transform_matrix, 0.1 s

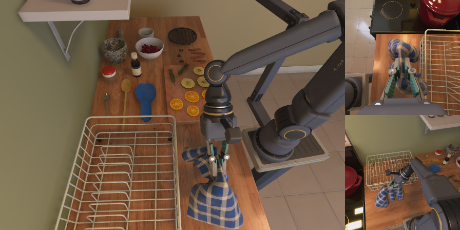R 368 94 223, 4 63 -78, 100 -5 0, 8. Camera 517 241 673, -12 -58 -81, -98 18 2
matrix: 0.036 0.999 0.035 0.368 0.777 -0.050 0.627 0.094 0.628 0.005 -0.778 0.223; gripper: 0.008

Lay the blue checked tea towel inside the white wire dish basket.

matrix: 0.058 0.997 0.050 0.391 0.764 -0.077 0.641 0.088 0.643 0.001 -0.766 0.270; gripper: 0.003
